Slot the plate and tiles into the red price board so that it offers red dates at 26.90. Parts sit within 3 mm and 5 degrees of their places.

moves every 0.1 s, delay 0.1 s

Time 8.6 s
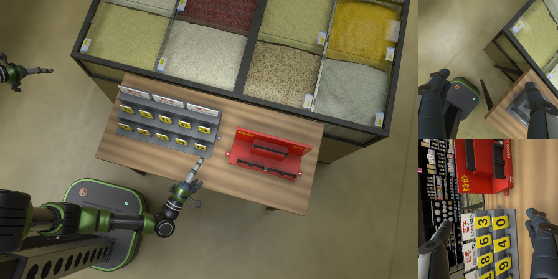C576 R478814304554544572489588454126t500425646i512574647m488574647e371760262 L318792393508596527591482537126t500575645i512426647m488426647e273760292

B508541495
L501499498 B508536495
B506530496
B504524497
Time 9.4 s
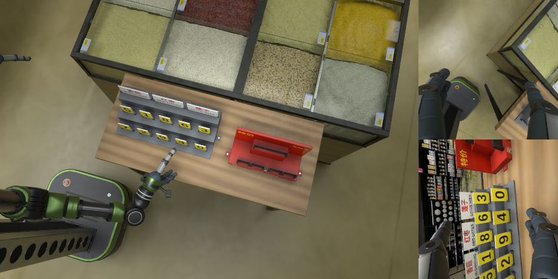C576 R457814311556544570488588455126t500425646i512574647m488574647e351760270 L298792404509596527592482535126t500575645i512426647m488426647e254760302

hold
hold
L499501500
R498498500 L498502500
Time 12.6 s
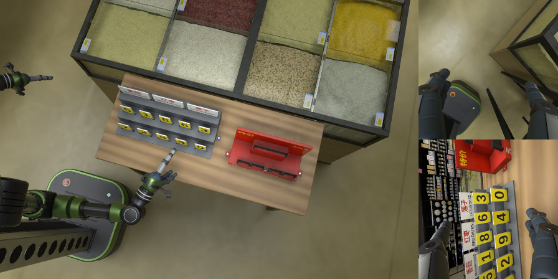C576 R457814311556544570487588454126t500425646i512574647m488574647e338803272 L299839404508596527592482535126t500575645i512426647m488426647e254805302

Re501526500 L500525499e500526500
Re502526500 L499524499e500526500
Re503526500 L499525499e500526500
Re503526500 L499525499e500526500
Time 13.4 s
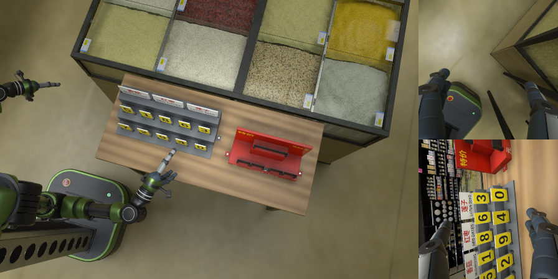C576 R457814311555544570487588455126t500425646i512574647m488574647e340821271 L299857404508596527592482535126t500575645i512426647m488426647e254823302

Re507526499 L499524500e500525500
Re508526499 L499524500e500525500
Re509527499 L500523499e500525500
Re509527499 L500521499e500525501
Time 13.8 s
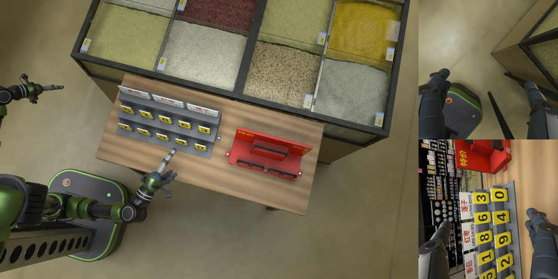C576 R457814311555544570487588455126t500425646i512574647m488574647e343833271 L299867404508596527592482535126t500575645i512426647m488426647e254834302

Re510527499 L500520499e500525501
Re511526499 L500519499e500525501
Re510524499 L499518499e500522501
Re510520499 L499517499e500519500
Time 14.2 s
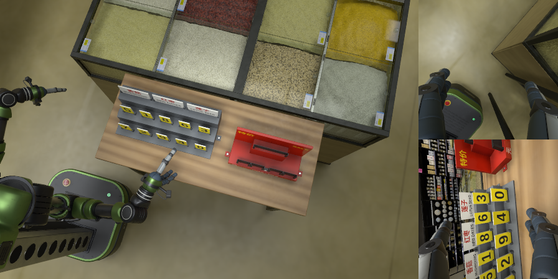C576 R457814311556544570487588455126t500425646i512574647m488574647e346840271 L299873404508596527592482535126t500575645i512426647m488426647e254841302

Re509517499 L499516500e500516500
Re508515499 L500514500e500515500
R499500499e507514499 L500513499e500513500
Re507513499 L500511499e500512500
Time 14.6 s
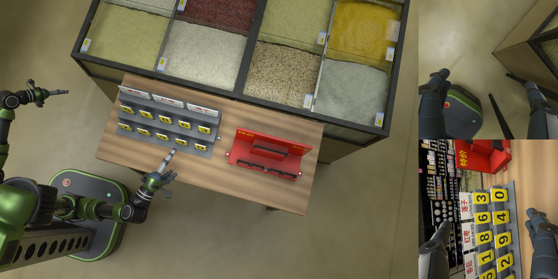C576 R457814311556544570487588455126t500425646i512574647m488574647e350848271 L299880404508596527592482535126t500575645i512426647m488426647e254848302

L499510499e500510500
R500500499 L499508499e500509500
L500507500e500507500
L500505499e500506500
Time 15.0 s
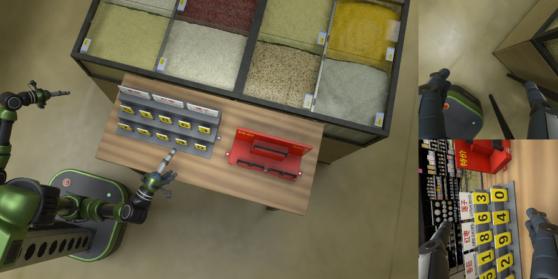C576 R457814311556544570487588455126t500425646i512574647m488574647e352851270 L299883404508596527592482535126t500575645i512426647m488426647e254851302

R499500499 L500504499
hold
hold
hold
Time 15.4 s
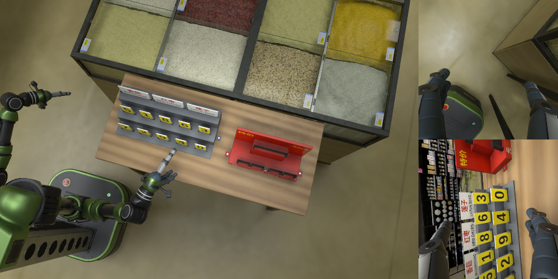C576 R457814311556544571488588455126t500425646i512574647m488574647e353852270 L299885404508596527592482535126t500575645i512426647m488426647e254853302

R500499506497501500500t500505500i500495500m500495500
R501498515494502499500t500512500i500488500m500488500
R502496528489503499500
R501494538486503498500t500511499i500490499m500490499
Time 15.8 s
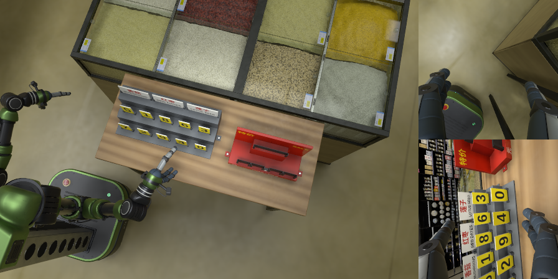C576 R458814316557548566487585449111t500435646i512563647m488563647e354853270 L299885404508596527592482535126t500575645i512426647m488426647e254853302

R500492546482504498500t500511500i500489500m500489500
R498490549480505497500t500511500i500489500m500489500
R495489549479506497500t500512500i500488500m500488500
R493488547479506497500t500511500i500489500m500489500
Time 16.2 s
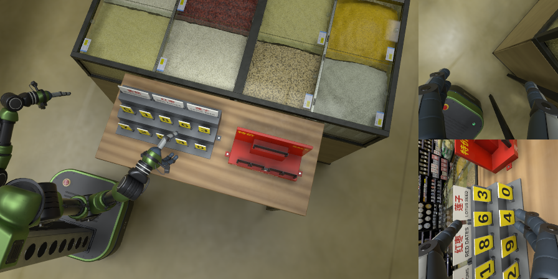C576 R458812332561561550486571431086t500448646i512551647m488551647e365852272 L299885404508596527592482535126t500575645i512426647m488426647e254853302

R490488544479506497500t500511500i500488500m500488500
R488488542479506497500t500512500i500488500m500488500
R485487540479506497500t500512500i500488500m500488500
R483487539479506498500t500512500i500488500m500488500
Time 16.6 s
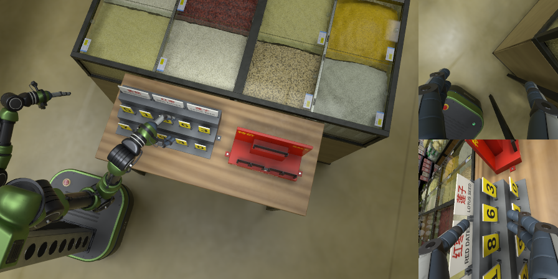C576 R455808348566569528482551416058t500462646i512537647m488537647e378850285 L299885404508596527592482535126t500575645i512426647m488426647e254853302

R481487538479506498500t500512500i500488500m500488500
R481487537479506498500t500512500i500488500m500488500
R481487537479506497500t500513500i500487500m500487500
R481487537479506497500t500512500i500488500m500488500
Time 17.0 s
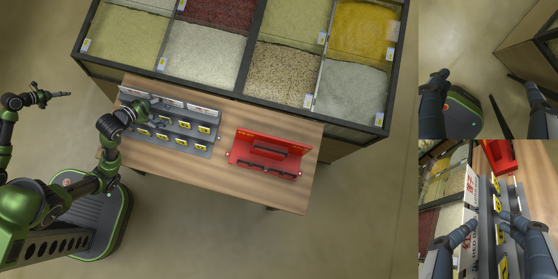C576 R449804361569572505477529407029t500476646i512523647m488523647e382843305 L299885404508596527592482535126t500575645i512426647m488426647e254853302

R481487538479506498500t500508497i500494498m500494498
R482487537479506498500t500503500i500497500m500497500
R483489533481505498500t500507497i500494498m500494498
R486493527484504498500t500515494i500487496m500487496
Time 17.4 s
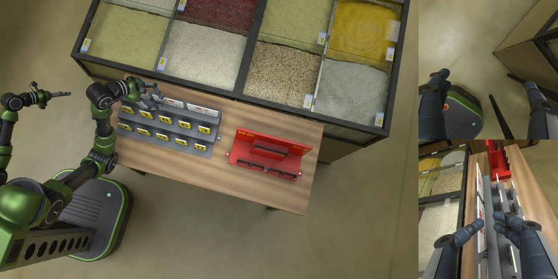C576 R443800374571568481470505405014t500485645i512516646m488516646e380834322 L299885404508596527592482535126t500575645i512426647m488426647e254853302

R489501518489502498500t500502500i500498500m500498500
R492508511494501499500t500506498i500495498m500495498
R495509505t500491504i500506502m500506502
Ri500505502m500505502
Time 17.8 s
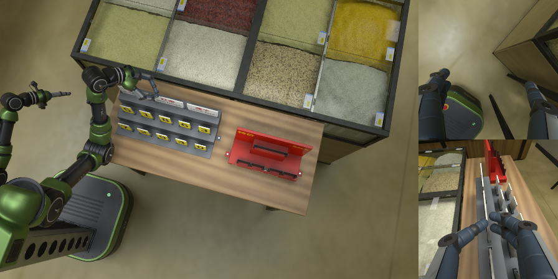C576 R440801379571565473468496405000t500492642i512509644m488509644e378831327 L299885404508596527592482535126t500575645i512426647m488426647e254853302

hold
Ri500502501m500502501
hold
R500500499
R499505499
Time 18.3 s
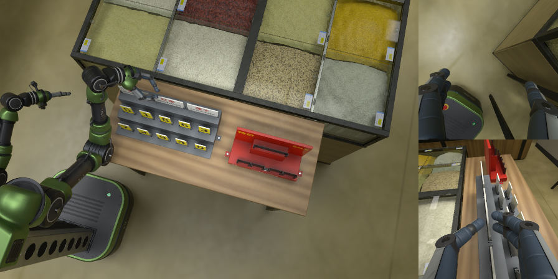C576 R440802379571565473468496405012t500485645i512514646m488514646e378832326 L299885404508596527592482535126t500575645i512426647m488426647e254853302

R499510499
R499517499
R499520499
R500519499
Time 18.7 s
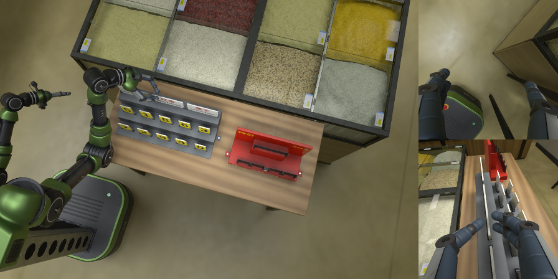C576 R439807379571565473468496405012t500485645i512514646m488514646e377834323 L299885404508596527592482535126t500575645i512426647m488426647e254853302

R500516499
R500510499
hold
hold
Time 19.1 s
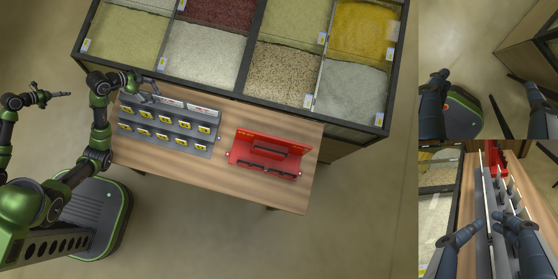C576 R439811379571565473468496405012t500485645i512514646m488514646e376836320 L299885404508596527592482535126t500575645i512426647m488426647e254853302

hold
Rt500504500i500496500m500496500
hold
Rt500504500i500495500m500495500
Rt500504500i500495500m500495500
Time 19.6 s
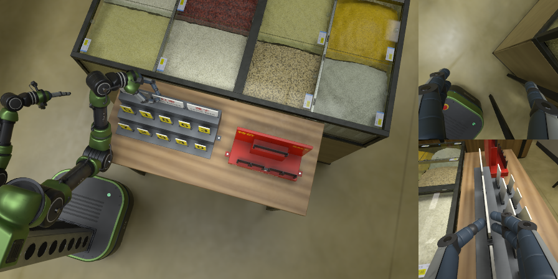C576 R439811379571565473468496405005t500488645i512511646m488511646e376836320 L299885404508596527592482535126t500575645i512426647m488426647e254853302

Rt500504500i500495500m500495500
Rt500505500i500495500m500495500
Rt500505498i500496498m500496498
Rt500515492i500488494m500488494
Rt500524484i500481489m500481489
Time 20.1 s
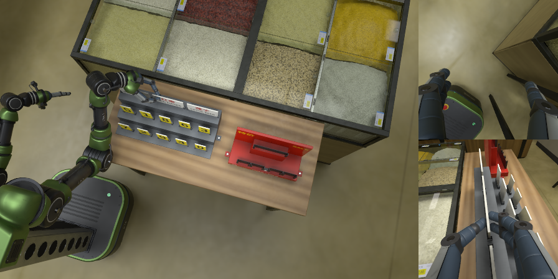C576 R439811379571565473468496405000t500490646i512508647m488508647e376836320 L299885404508596527592482535126t500575645i512426647m488426647e254853302

Rt500526483i500479488m500479488
R499497500i500479488m500479488
R499490500t500525485i500479489m500479489
R499481500
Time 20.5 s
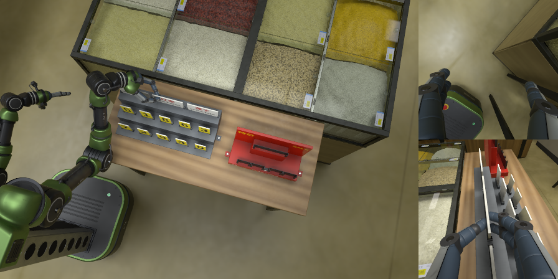C576 R439811379571565473468496405000t500492644i512507646m488507646e376836321 L299885404508596527592482535126t500575645i512426647m488426647e254853302

R499468499
R500456499
R502449498
R506446496
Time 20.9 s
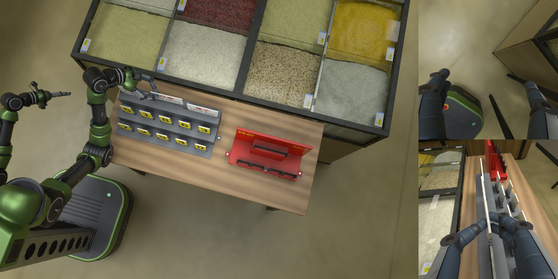C576 R439800379571565473468496405000t500492644i512507646m488507646e379829329 L299885404508596527592482535126t500575645i512426647m488426647e254853302

R516449490
R527455483499501499500
R541470476
R550484471499501498500
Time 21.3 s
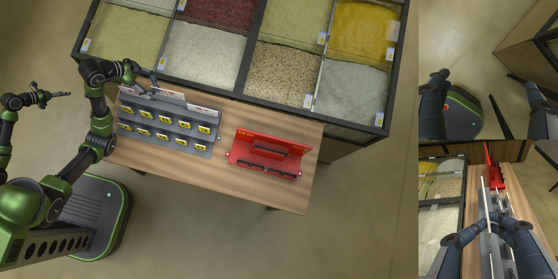C576 R446783376571565473468495405000t500492644i512507646m488507646e387820335 L299885404508596527592482535126t500575645i512426647m488426647e254853302

R556496469499501498500
R558502468
R558506469499500498500
R558508469
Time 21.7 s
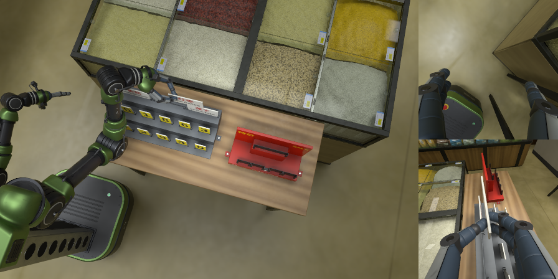C576 R466781365572563471467495406000t500492644i512507646m488507646e399820329 L299885404508596527592482535126t500575645i512426647m488426647e254853302

R558510470499500498500
R559511470
R559512471500501499500
R558512471500501499500
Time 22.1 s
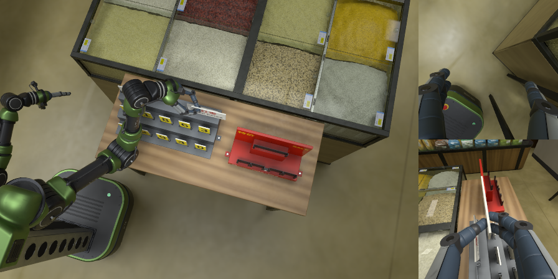C576 R484785356573562470466494406000t500492644i512507646m488507646e406821322 L299885404508596527592482535126t500575645i512426647m488426647e254853302

R558512471
R558512471499500498500
R558512471
R558512471
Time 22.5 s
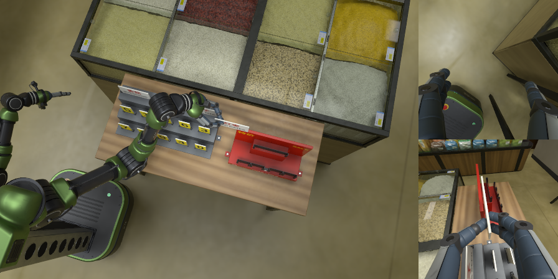C576 R508790344573561469465494407000t500492644i512507646m488507646e417820311 L299885404508596527592482535126t500575645i512426647m488426647e254853302

R558512471500500499500
R557512472500500498500
R553512474
R547513477
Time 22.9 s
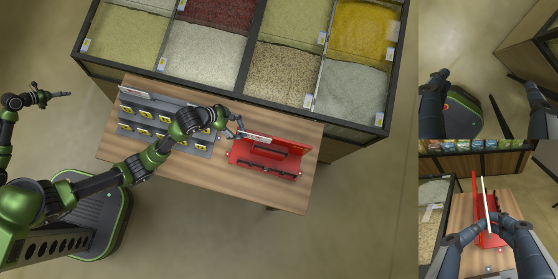C576 R529795334573560468465493407000t500492644i512507646m488507646e425816304 L299885404508596527592482535126t500575645i512426647m488426647e254853302

R536511483500500499500
R524510488
R512505494
hold
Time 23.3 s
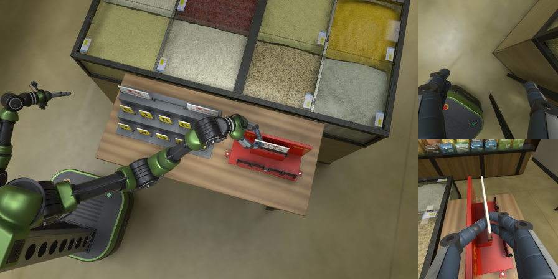C576 R541799328574560468464494407000t500492644i512507646m488507646e429814300 L299885404508596527592482535126t500575645i512426647m488426647e254853302

hold
hold
Rt500524486i500478488 L499499500
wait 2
R497498500
hold
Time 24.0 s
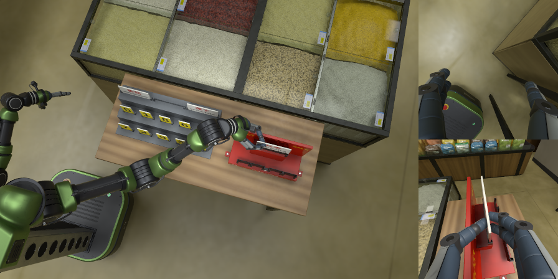C576 R542800328574559468465494407000t500492644i512507646m488507646e429814300 L299885404508596527592482535126t500575645i512426647m488426647e254853302

hold
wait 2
R499499498
R499501498
R499503497
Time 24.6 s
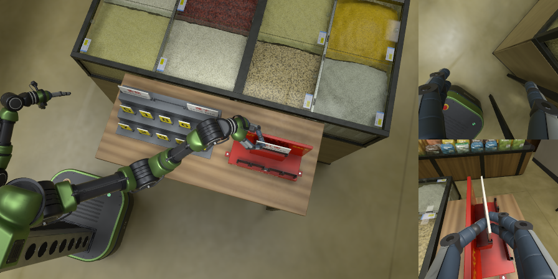C576 R542800328574559468465494407000t500492644i512507646m488507646e429814300 L299885404508596527592482535126t500575645i512426647m488426647e254853302

R498505498
R498505499
R497504500
R497504500
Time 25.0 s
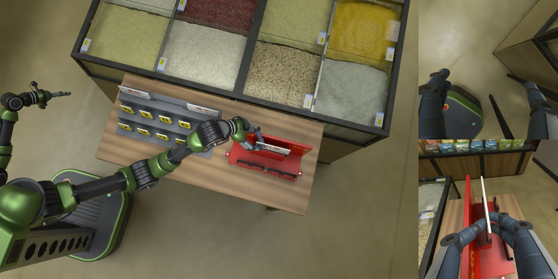C576 R541802328574559468465494407000t500492644i512507646m488507646e428815300 L299885404508596527592482535126t500575645i512426647m488426647e254853302

R498504500
R499504499500499501500
R499504499502498502500
R500504498503496502500
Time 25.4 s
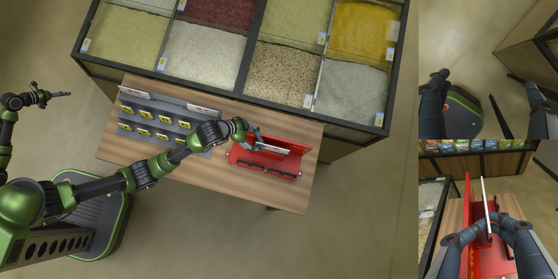C576 R541804328574560469465494406000t500492644i512507646m488507646e428816299 L299885404508596527592482535126t500575645i512426647m488426647e254853302

R500504498505495502500
R500504497506493501500
R500504497507492500500
R499505497508491500500
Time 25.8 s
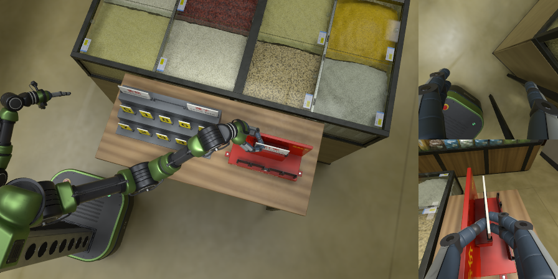C576 R542806327574563475470498405000t500492644i512507646m488507646e428817297 L299885404508596527592482535126t500575645i512426647m488426647e254853302

R499505498508491500500
R499505497507491499500
R499505498507491499500
R499505498506493499500
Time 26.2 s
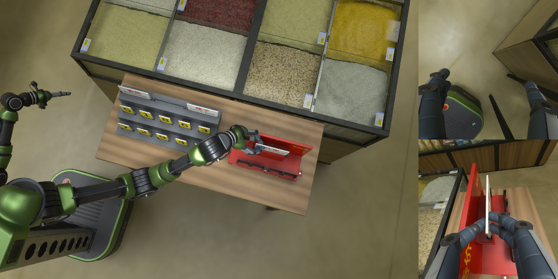C576 R542808327576564491482507402000t500492644i512507646m488506646e427820291 L299885404508596527592482535126t500575645i512426647m488426647e254853302

R499505499
hold
R500501500
hold
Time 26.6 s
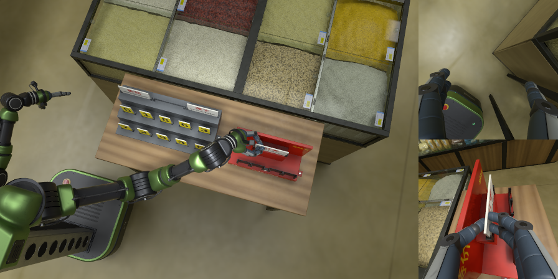C576 R542810327577564497486511402000t500491645i512506646m488506646e426822290 L299885404508596527592482535126t500575645i512426647m488426647e254853302

hold
hold
Rt500513494i500489495m500489495
Rt500501500i500499500m500499500
R499499499500500500500t500499500i500501500m500501500
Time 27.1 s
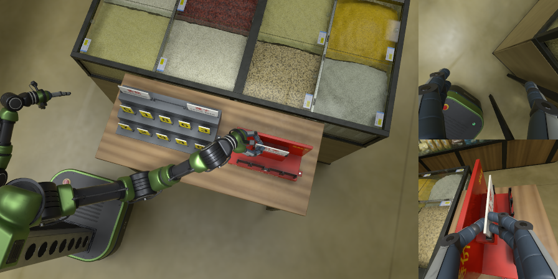C576 R542810327577564497486511402000t500490646i512507646m488507646e426821290 L299885404508596527592482535126t500575645i512426647m488426647e254853302

Rt500498499i500503500m500503500
Rt500497499i500504500m500504500
Ri500504500
Rt500498500
Ri500503500m500503500
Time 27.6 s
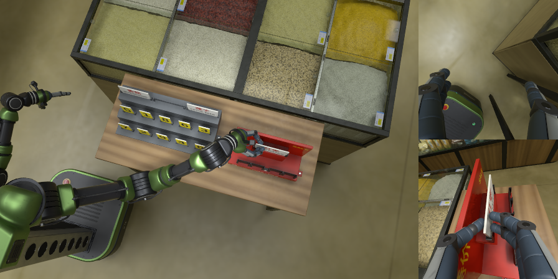C576 R542810327577564497486511402007t500487645i512511646m488511646e426821290 L299885404508596527592482535126t500575645i512426647m488426647e254853302

R496495500t500499500m500503500
R492490500t500499501i500502501
R486481501t500499501
R479472501
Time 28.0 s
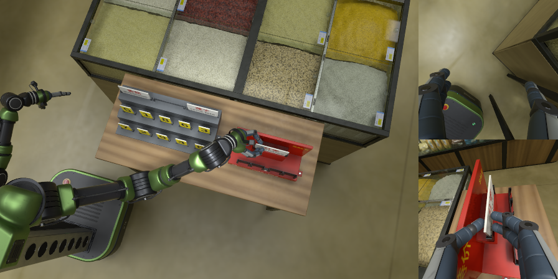C576 R541809327577564497486511402010t500486645i512513646m488513646e426822290 L299885404508596527592482535126t500575645i512426647m488426647e254853302

R471470502t500499500
R463475501500501500500
R456489500499502501500
R452505498498502501500
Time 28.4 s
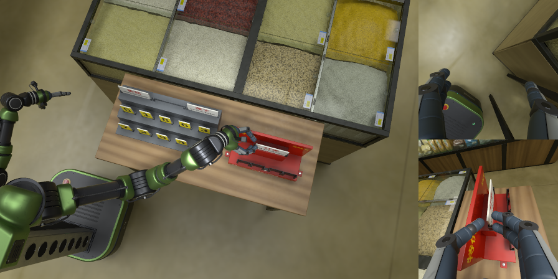C576 R530799328577564496486511402012t500484645i512514647m488514646e423824292 L299885404508596527592482535126t500575645i512426647m488426647e254853302

R449518497498503501500
R447525496497503500500
R445528496497503500500
R444529496497503501500
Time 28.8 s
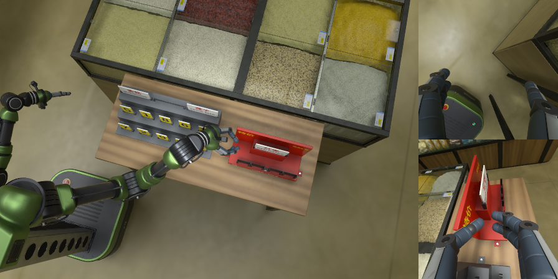C576 R513806327576564492483508402013t500484645i512514647m488514646e410835291 L299885404508596527592482535126t500575645i512426647m488426647e254853302

R445529497498503501500
R446529498498503501500
R450530504498503500500
R456531513498503500500
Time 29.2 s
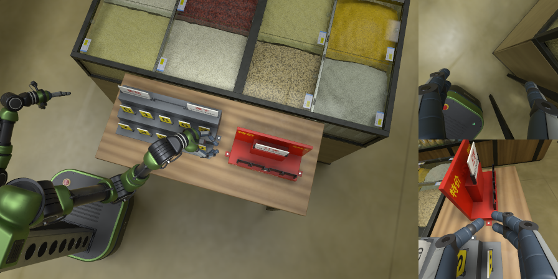C576 R493816327576564488479506402013t500484645i512514647m488514646e393845288 L299885404508596527592482535126t500575645i512426647m488426647e254853302

R466533518498502500500
R476536518
R486535512
R493529506
